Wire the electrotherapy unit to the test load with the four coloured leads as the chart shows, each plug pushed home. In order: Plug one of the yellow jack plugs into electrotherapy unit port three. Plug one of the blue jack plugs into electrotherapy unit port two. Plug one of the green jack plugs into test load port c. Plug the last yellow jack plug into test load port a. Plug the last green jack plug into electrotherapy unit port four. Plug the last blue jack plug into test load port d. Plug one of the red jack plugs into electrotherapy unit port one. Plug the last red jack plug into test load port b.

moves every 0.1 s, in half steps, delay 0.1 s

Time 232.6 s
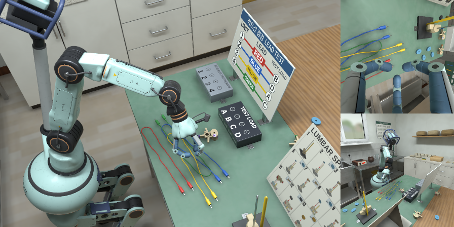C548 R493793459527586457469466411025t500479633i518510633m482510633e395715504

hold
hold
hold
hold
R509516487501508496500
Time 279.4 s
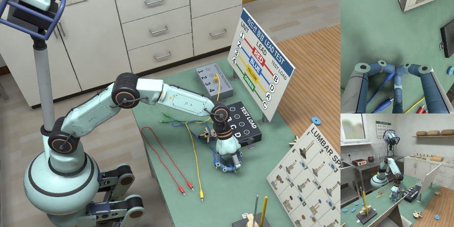C548 R531830464520586453438474426005t500485633i504502632m490509633e436747501

Ri491495493m508491492
Rt500505497i494497496m506495496
Rt500503499i496498498m504497498
Rt500501500i500501500m501498499
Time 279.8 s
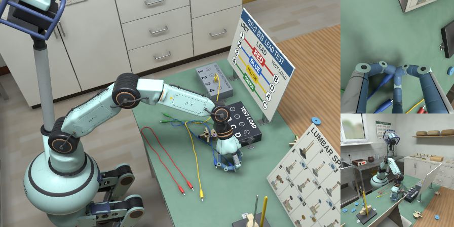C548 R531830465520586453438474426000t500488631i501500630m491506630e437748501

Rt500496501i509506502m496501501
Rt500492502i516510503m492504502
Rt500492502m492504502
Rt500495501
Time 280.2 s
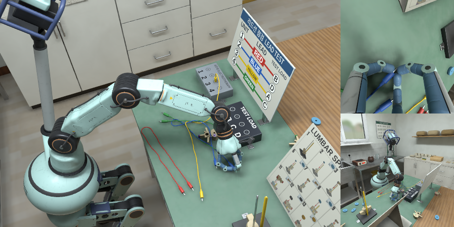C548 R531830465520586453438474426014t500483632i511506632m487508632e436748501

Ri505503500
hold
hold
hold
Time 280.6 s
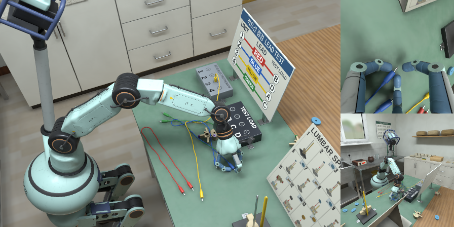C548 R531830465520586453438474426025t500480633i518510632m483510633e436748501

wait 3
R500490500
R500480500
R500482500
hold
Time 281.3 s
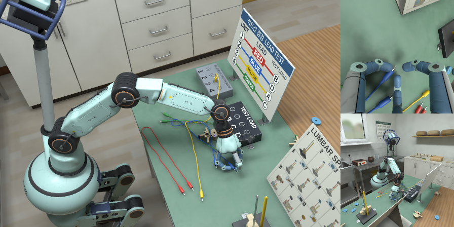C548 R531827465520586453438474426025t500480633i518510632m483510633e436747501

hold
hold
R500476500
R495454503500504500500
R476452521500510500500
